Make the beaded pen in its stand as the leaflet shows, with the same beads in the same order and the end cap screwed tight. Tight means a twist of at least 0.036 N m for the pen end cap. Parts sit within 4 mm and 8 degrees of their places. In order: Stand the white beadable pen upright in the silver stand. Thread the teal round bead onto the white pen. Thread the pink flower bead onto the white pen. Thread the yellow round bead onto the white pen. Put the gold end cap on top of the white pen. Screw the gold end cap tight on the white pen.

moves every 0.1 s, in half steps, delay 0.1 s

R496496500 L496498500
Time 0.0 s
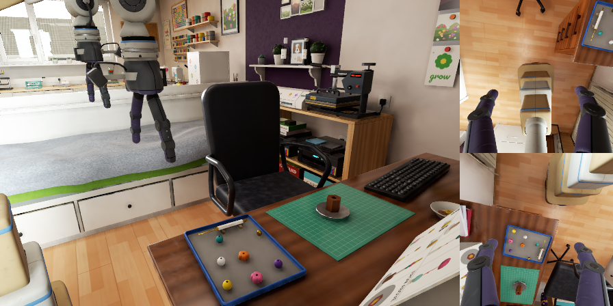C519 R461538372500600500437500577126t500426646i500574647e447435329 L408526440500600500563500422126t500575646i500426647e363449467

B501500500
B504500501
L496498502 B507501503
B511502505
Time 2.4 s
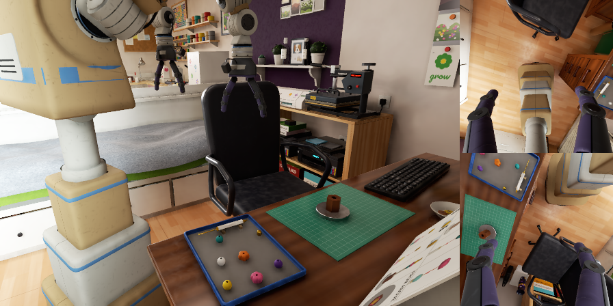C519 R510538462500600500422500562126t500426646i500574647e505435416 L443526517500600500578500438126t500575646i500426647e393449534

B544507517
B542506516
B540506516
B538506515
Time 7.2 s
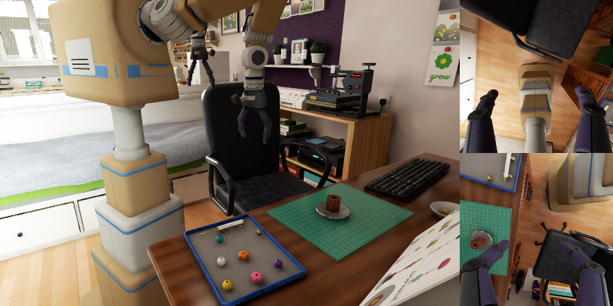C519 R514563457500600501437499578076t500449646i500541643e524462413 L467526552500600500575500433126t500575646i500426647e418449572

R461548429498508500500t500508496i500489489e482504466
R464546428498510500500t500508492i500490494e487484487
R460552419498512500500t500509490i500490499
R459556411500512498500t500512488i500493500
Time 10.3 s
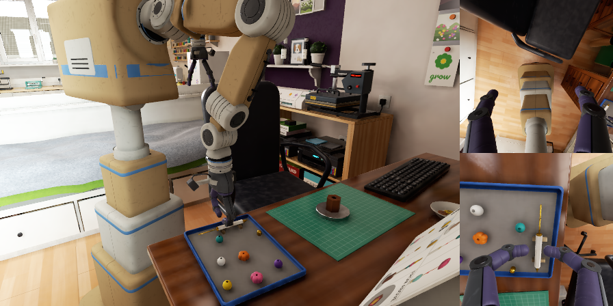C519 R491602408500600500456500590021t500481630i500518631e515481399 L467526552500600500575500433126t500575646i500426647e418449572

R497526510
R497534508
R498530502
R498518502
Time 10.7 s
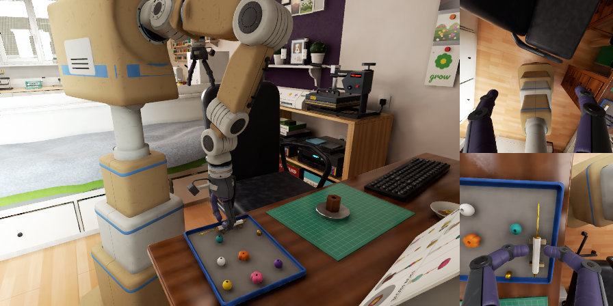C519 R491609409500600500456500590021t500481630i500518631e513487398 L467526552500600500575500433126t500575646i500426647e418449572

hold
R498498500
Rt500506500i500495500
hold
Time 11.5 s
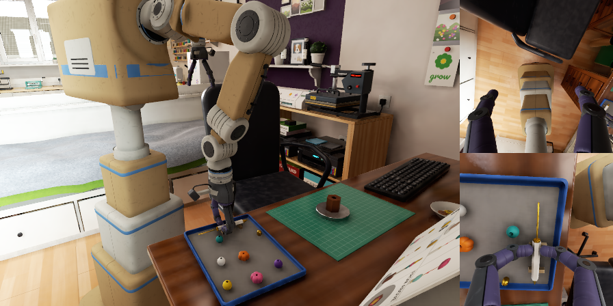C519 R491610409500600500456500590007t500488631i500512631e513488398 L467526552500600500575500433126t500575646i500426647e418449572

Rt500499499i500498499
Rt500501498i500496497
Ri500495496
Rt500504498
Ri500496499
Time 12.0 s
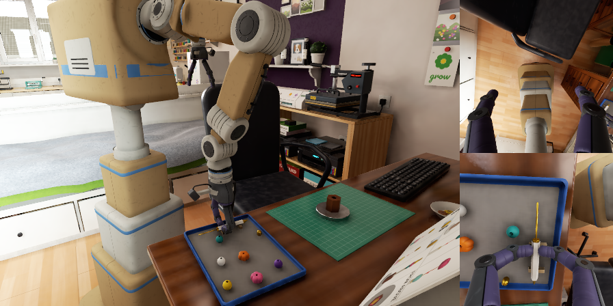C519 R491610409500600500456500590006t500487630i500510630e513488398 L467526552500600500575500433126t500575646i500426647e418449572

hold
hold
R498486500
R500472500500498500500
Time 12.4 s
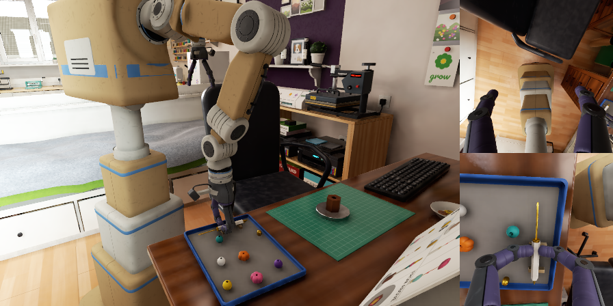C519 R491610409500600500456500590005t500488630i500510630e513487398 L466526552500600500575500433126t500575646i500426647e418449572

R512462503495490493500
R525458509489476487500
R547462515482460478500
R562468519475450471500
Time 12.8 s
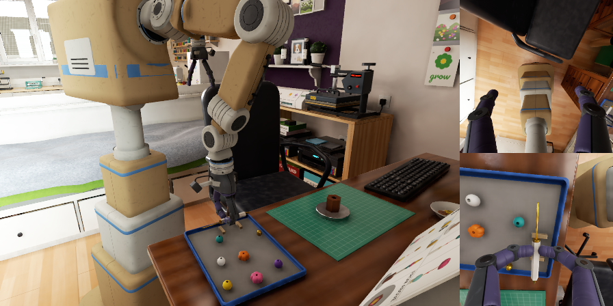C519 R496602410507600495446508584005t500488630i500510631e515482399 L466526552500600500575500433126t500575646i500426647e418449572

R570470520471446471500
R568470519465446472500
R570472522461446474500
R568474521458448475500
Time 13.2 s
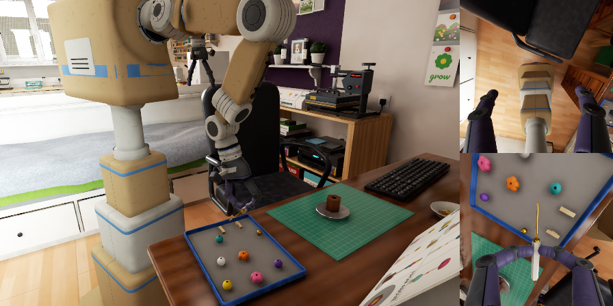C519 R511596414531593481423537552005t500488630i500510631e516484400 L467526552500600500575500433126t500575646i500426647e418449572

R561476517462456480500t500503499i500494497
R551480516466464484500e492544503
R544484517467468486500e476560495
R539484512469474487500e458568481
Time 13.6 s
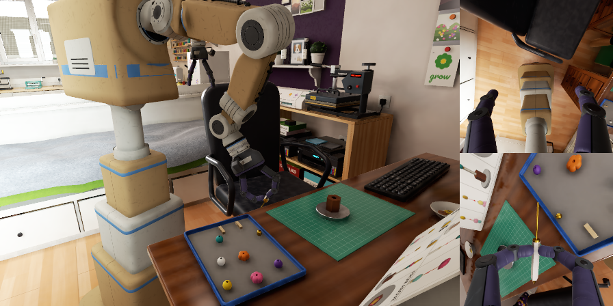C519 R525592418551581471418556514005t500488630i500510631e514493400 L467526552500600500575500433126t500575646i500426647e417449572

R534484504473480489500e450562478
R530486499473484491500e460550484
R530486505473484491500e474542495
R541482512465478490500e481548510
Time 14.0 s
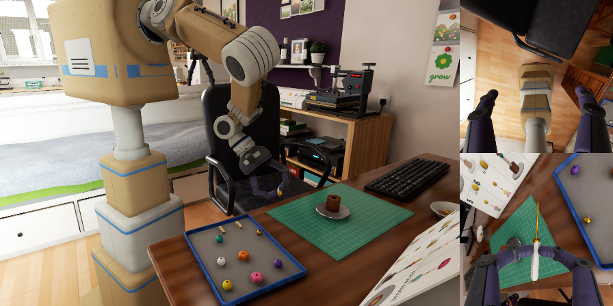C519 R533589419561571464422562490005t500488630i500510631e506503397 L466526552500600500575500433126t500575646i500426647e417449572

R558476518451470487500
R568474519441468488500
R570472522437470489500
R572472522435472489500
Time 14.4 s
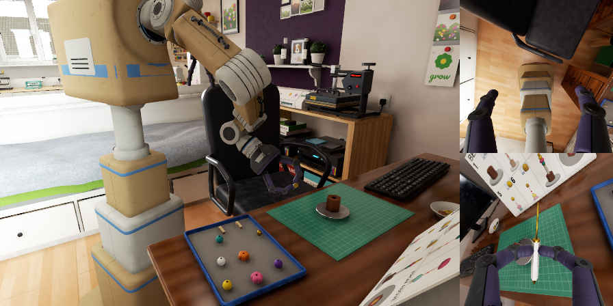C519 R548584423575548455434554448005t500488630i500510631e505514404 L467526552500600500575500433126t500575646i500426647e418449572

R570472520435476489500
R570472520433480491500e534524574
R572472520430484492500e542514581
R569476517436490493500e539510585
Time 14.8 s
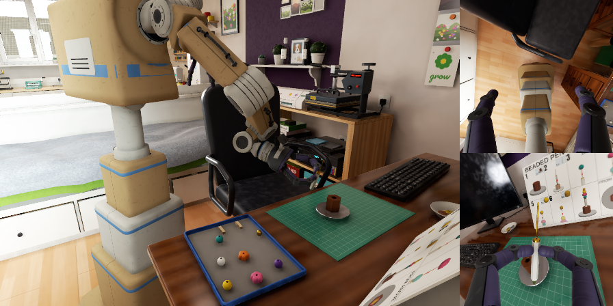C519 R562579427584523451446529421005t500488630i500510631e511520419 L467526552500600500575500433126t500575646i500426647e418449572

R561482515440494494500e533510588
R541494510458498495500e522510577
R520506504480498496500
R504510500
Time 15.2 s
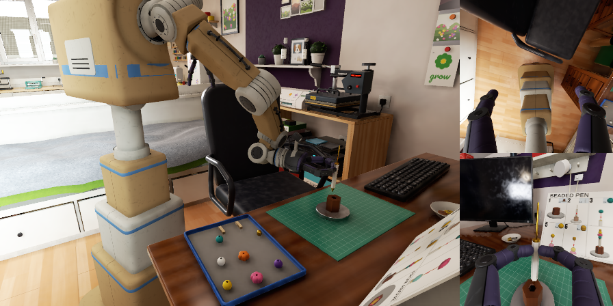C519 R574577430586501449449501414005t500488630i500510631e516522434 L467526552500600500575500433126t500575646i500426647e417449572

R498502500500500500500
hold
hold
hold
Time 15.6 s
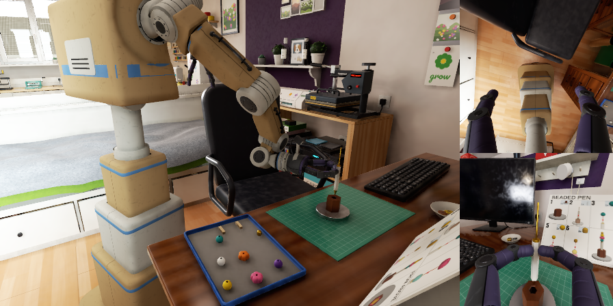C519 R574578430586500450450500414005t500488630i500510631e516523436 L467526552500600500575500433126t500575646i500426647e417449572

hold
hold
R494494499
hold
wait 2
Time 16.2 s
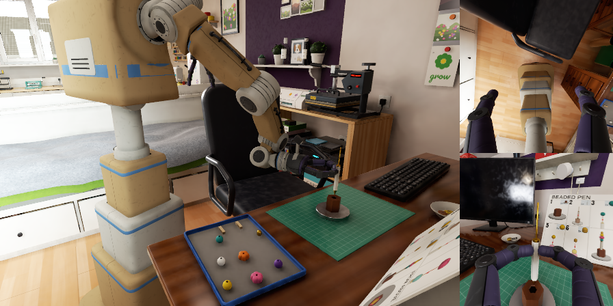C519 R574578430586500450450500414005t500488630i500510631e516523435 L467526552500600500575500433126t500575646i500426647e418449572

hold
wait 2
R496508502
R496520504500502498500
R498526504
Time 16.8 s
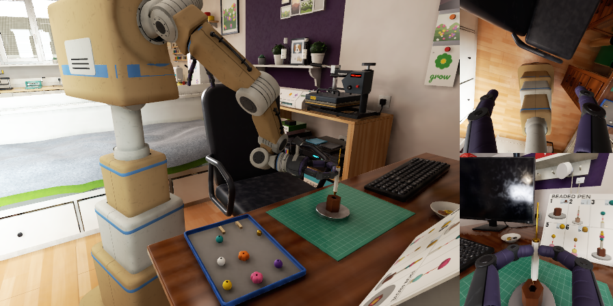C519 R574580430586500449449500414005t500488630i500510631e515524438 L467526552500600500575500433126t500575646i500426647e418449572

R498526502500502500500
R496526500
R496526500
R496526500
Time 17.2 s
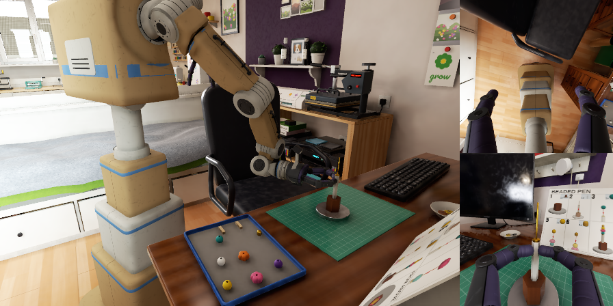C519 R574587430586499448448500414005t500488630i500510631e513527446 L467526552500600500575500433126t500575646i500426647e418449572

R496522500
R496512502
hold
hold
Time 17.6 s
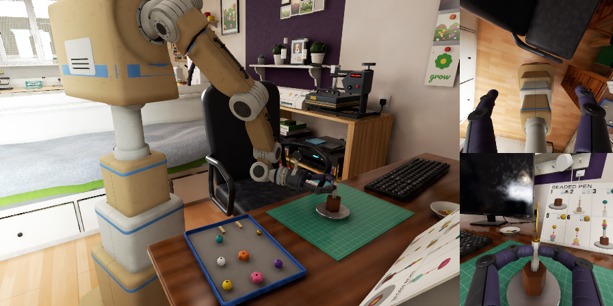C519 R574590430586500449449500414005t500488630i500510631e511530449 L467526552500600500575500433126t500575646i500426647e418449572

hold
Rt500500502i500496499
Rt500488511i500510510
Rt500465518i500536518
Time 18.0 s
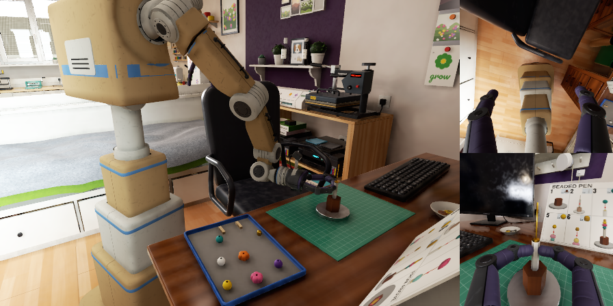C519 R574590430586500449449500414008t500486634i500511633e511529449 L467526552500600500575500433126t500575646i500426647e418449572

Rt500448515i500550517
Rt500455505i500549506
Rt500474498
Rt500487497i500518496
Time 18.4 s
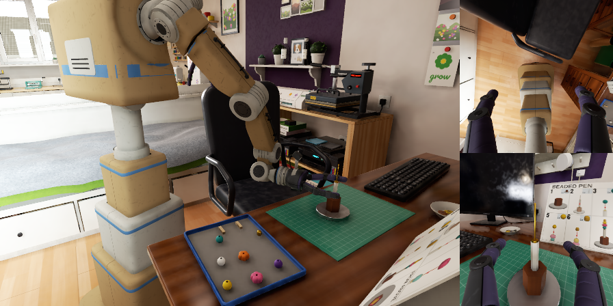C519 R574590430586500449449500414116t500432648i500565649e511529449 L467526552500600500575500433126t500575646i500426647e418449572

hold
Rt500498500
Rt500499500
Ri500501500
R488496503
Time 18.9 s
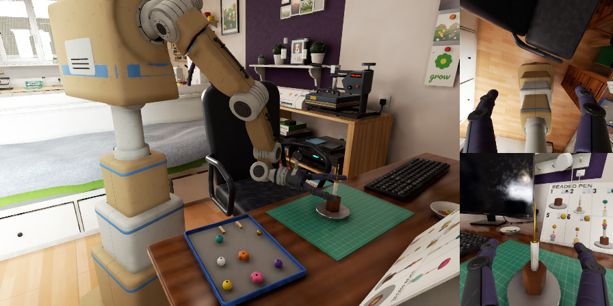C519 R574590430586500449449500414126t500426647i500573646e511529449 L467526552500600500575500433126t500575646i500426647e418449572

R473496507502500502500
R471496509e502498482
Re507492473
R494494501e509490471
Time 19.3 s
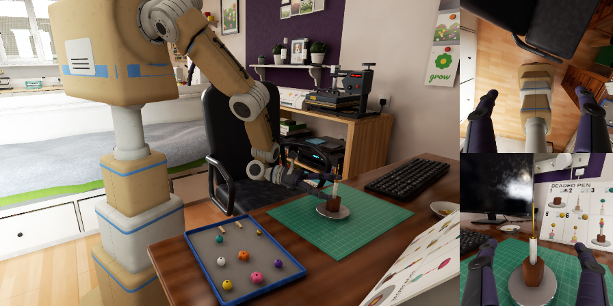C519 R570591432586502449449500414126t500425646i500574647e511529445 L467526552500600500575500433126t500575646i500426647e418449572

Re509488473
Re508490479
hold
Re505492487
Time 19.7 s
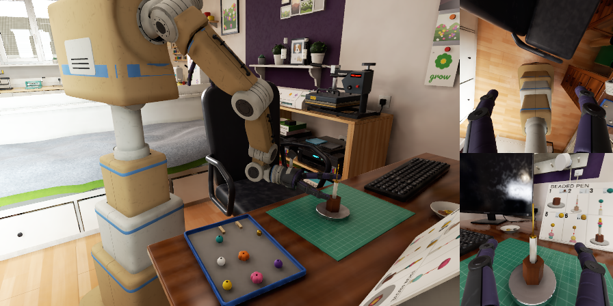C519 R570590432585501448448500415126t500425646i500574647e513527440 L467526552500600500575500433126t500575646i500426647e418449572

hold
hold
hold
hold
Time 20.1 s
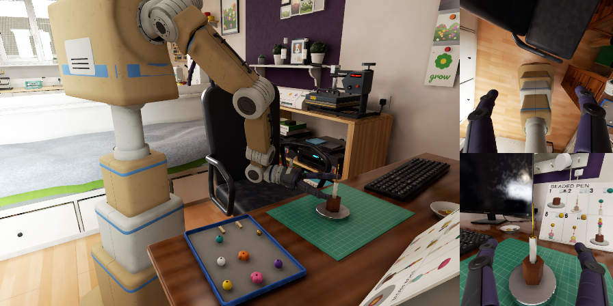C519 R570590432586501448448500414126t500425646i500574647e513526439 L467526552500600500575500433126t500575646i500426647e418449572

R494496499502500500500t500504500i500495500e495504493
R467496490511500511500t500512500i500488500e509484473
R434496479521498524500i500488500e525458450
R417496467527500531500t500510499i500489499e531442437
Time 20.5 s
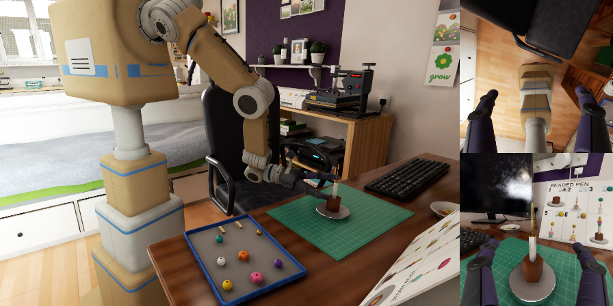C519 R566591431585509448448502415115t500434647i500565647e516522433 L467526552500600500575500433126t500575646i500426647e418449572

R411496464528502535500t500507499i500489499e525438434
R410494462532502538500t500506500i500489500
R408494460532504538500t500505500i500487500
R410496460532506538500t500506500i500487500
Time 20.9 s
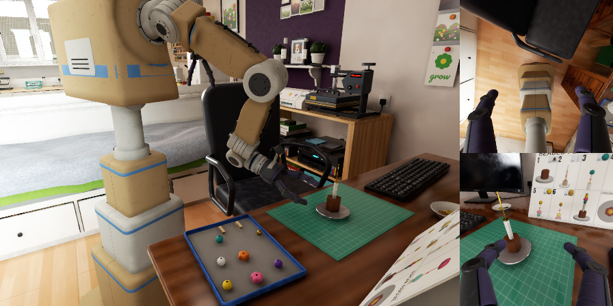C519 R548591423578541454447507416092t500443646i500552646e520509420 L466526552500600500575500433126t500575646i500426647e418449572

R408498458532506540500t500508500i500488500
R408498458532506540500t500508500i500488500
R408498458532506540500t500508500i500488500
R406496458532506542500t500508500i500488500
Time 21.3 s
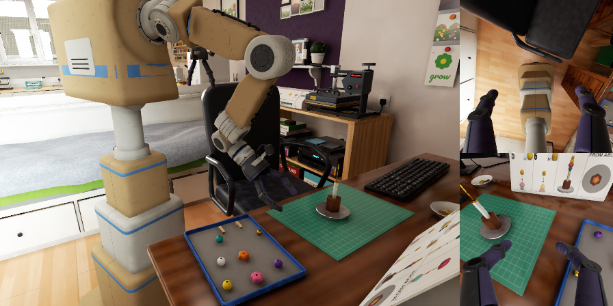C519 R530593415561570463441509420068t500452646i500537646e519495408 L466526552500600500575500433126t500575646i500426647e418449572

R402496455534508542500t500508500i500488500
R402498455532508542500t500510500i500490500
R406498458530508541500t500512500i500495500
R406498456529508543500t500512500i500496500
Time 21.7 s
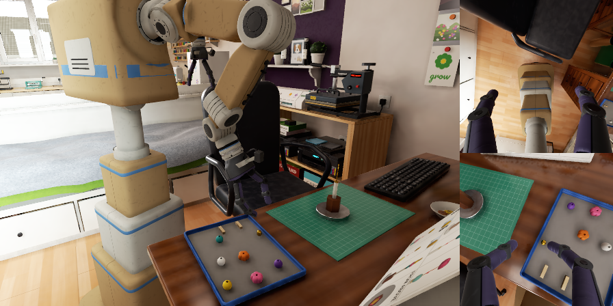C519 R511593407536591478435508425044t500463646i500524646e514481398 L466526552500600500575500433126t500575646i500426647e418449572

R408500456529508545500t500512500i500498500e488448485 Le503498494
R418506461526508541500t500504499i500492498e498474498
R429514466522506535500t500503500i500499500
R454522479514504522500t500505499i500494499
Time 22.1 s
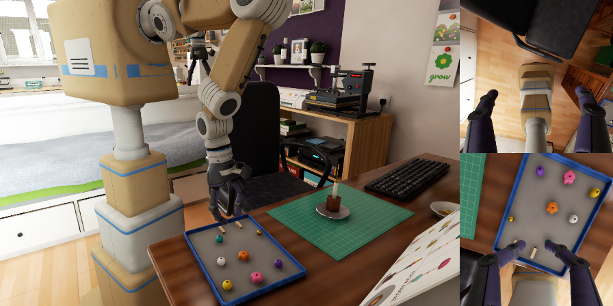C519 R492596398505600497429502430027t500475646i500518646e513475396 L466526552500600500575500433126t500575646i500426647e417448572

R477526491507502511500t500512497i500487496
R490518497t500502500i500503501
R496506500
hold
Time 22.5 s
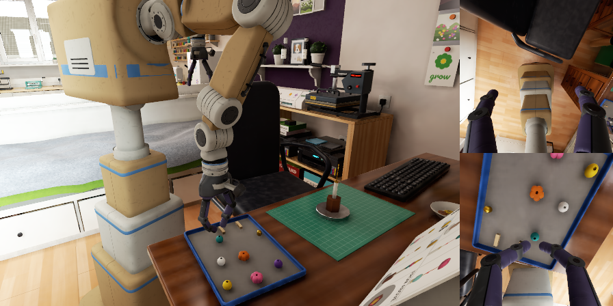C519 R489600397500600501428500430016t500481645i500515645e514479397 L467526552500600500575500433126t500575646i500426647e417448572

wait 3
R498498500
hold
hold
R498498500
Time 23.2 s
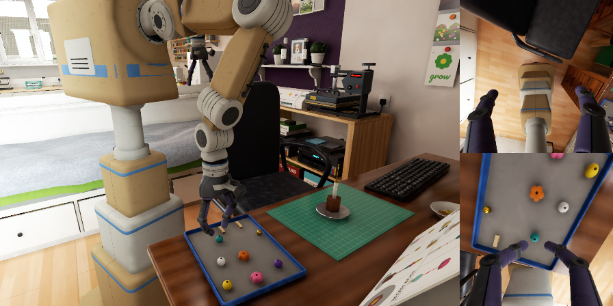C519 R489600397500600500428500430026t500478646i500521647e514479397 L466526552500600500575500433126t500575646i500426647e417448572

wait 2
R500500500505500507500
R502506500511500511500
R504514498515500514500
R502522498513500511500
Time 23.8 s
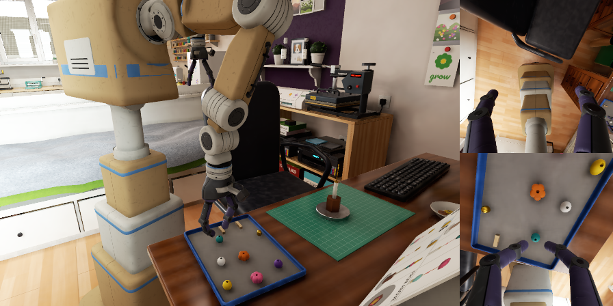C519 R490602398493600507428500430026t500478646i500521647e514480397 L466526552500600500575500433126t500575646i500426647e417448572

R500528500507500507500
R500528500
R498516502
R496504502
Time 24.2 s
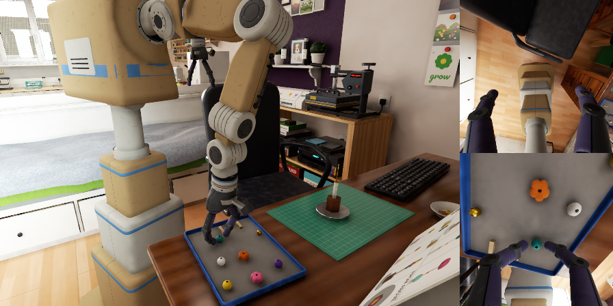C519 R490608398490599510428500431026t500478646i500521647e514485399 L467526552500600500575500433126t500575646i500426647e417448572

hold
Rt500504500i500495500
hold
Rt500504500i500495500
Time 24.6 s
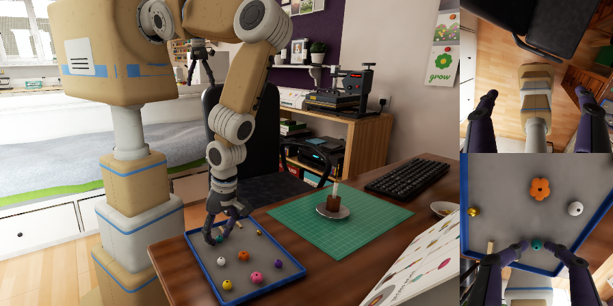C519 R490608398490599510428500431020t500481646i500518647e514486399 L466526552500600500575500433126t500575646i500426647e417448572

Rt500504500i500495500
Rt500504500i500495500
Rt500499500i500499499
Rt500502499i500494498
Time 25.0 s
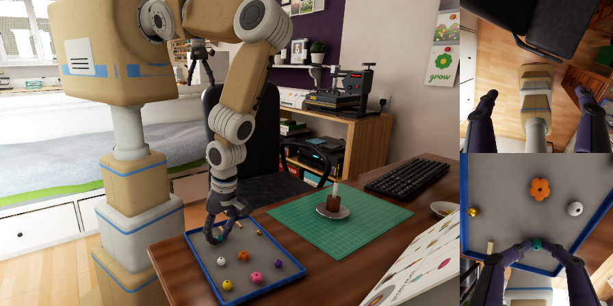C519 R490608398490599510428500430016t500483646i500516647e514486399 L466526552500600500575500433126t500575646i500426647e417448572

Rt500506497i500489495
Ri500490496
Rt500507498i500491497
hold
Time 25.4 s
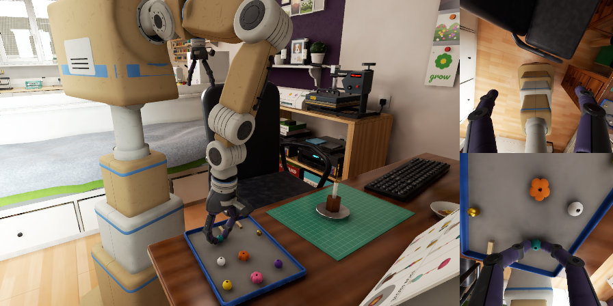C519 R490608398490599510428500430014t500484645i500514646e514486399 L467526552500600500575500433126t500575646i500426647e417448572

hold
R498478500
R500460500
R513446505500502500500
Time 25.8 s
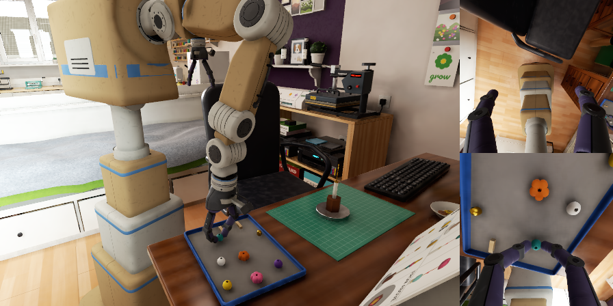C519 R490604398490599510428500431014t500484646i500514647e514481398 L467526552500600500575500433126t500575646i500426647e417448572

R531446513500504500500
R556446524500508500500
R579450533502512500500
R591452536500514500500
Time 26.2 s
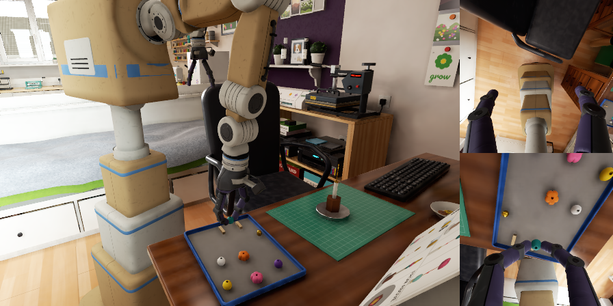C519 R501593402491599510424500434014t500484646i500514647e512467396 L466526552500600500575500433126t500575646i500426647e417448572

R593452536500514500500
R592452538500514500500
R592452538500514500500
R591452536500514500500
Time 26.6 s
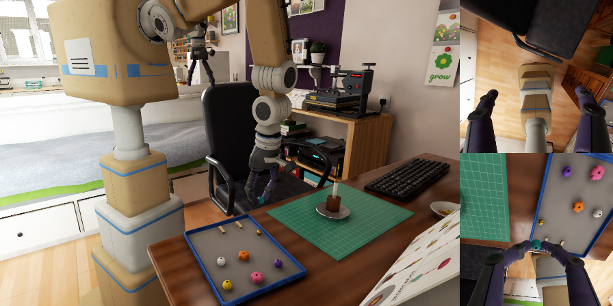C519 R522584410492599511418500443014t500484646i500514647e510460396 L467526552500600500575500433126t500575646i500426647e417448572

R591452536500514500500
R595452536500514500500
R590452538500514500500
R592452538500514500500
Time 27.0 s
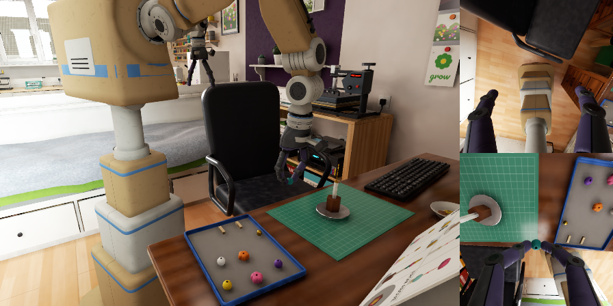C519 R542574418493599512413500451013t500484646i500514647e512461397 L467526552500600500575500433126t500575646i500426647e417448572

R592454538500514500500
R593452536500512500500
R585454533498512498500
R558468524500510500500
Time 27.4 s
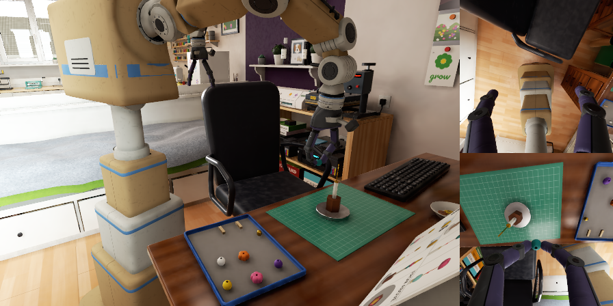C519 R562564426495599513408501460013t500484646i500514647e518471402 L467526552500600500575500433126t500575646i500426647e417448572

R525484513
R511490507500502500500
R511490507498502500500e516528524
R511492509498504500500e518514524
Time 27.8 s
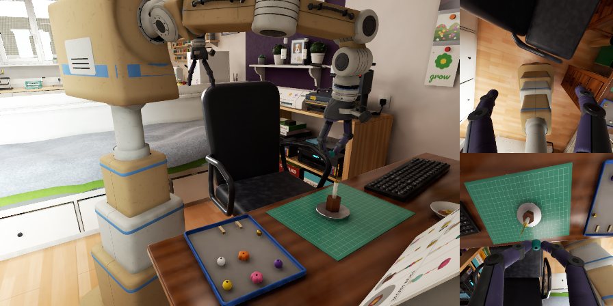C519 R568562429494599514407500463013t500484646i500514647e521479406 L466526552500600500575500433126t500575646i500426647e417448572

R515490510e517506528
R515488508e519496526
R515490508500502498500e515496526
R513498505e516502524
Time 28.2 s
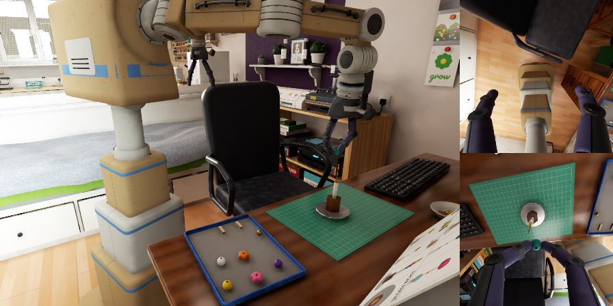C519 R571561430495599513406500465013t500484646i500514647e524478411 L467526552500600500575500433126t500575646i500426647e417448572

R506512503498502500500e513508526
R502510502
hold
R494496499500500498500
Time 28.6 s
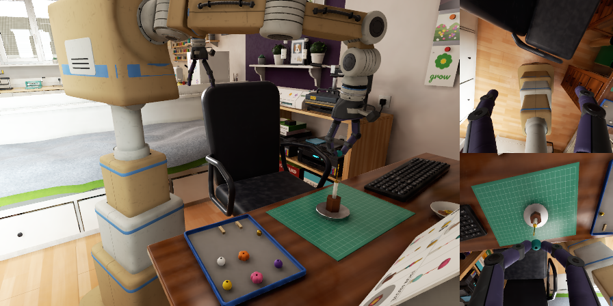C519 R573563431495599513406500466013t500484646i500514647e526479414 L467526552500600500575500433126t500575646i500426647e417448572

R494496499
hold
hold
hold
R494496501
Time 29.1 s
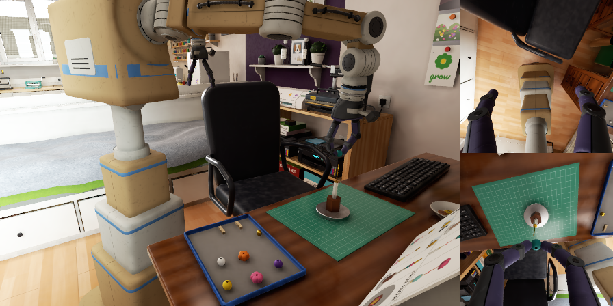C519 R573563430495599513406500466013t500484646i500514647e525479413 L467526552500600500575500433126t500575646i500426647e417448572

R494496503
hold
hold
hold
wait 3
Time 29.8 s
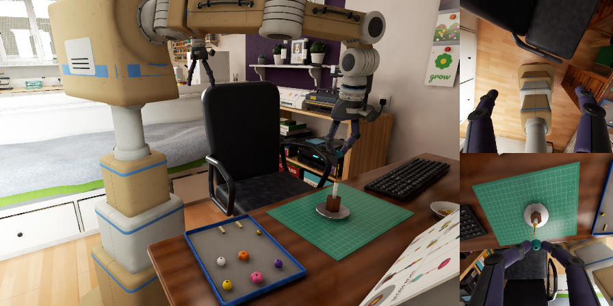C519 R573563431495599513406500466013t500484646i500514647e525479413 L467526552500600500575500433126t500575646i500426647e417448572

R498508502
R502522502
R502524502
R500522502500500500500
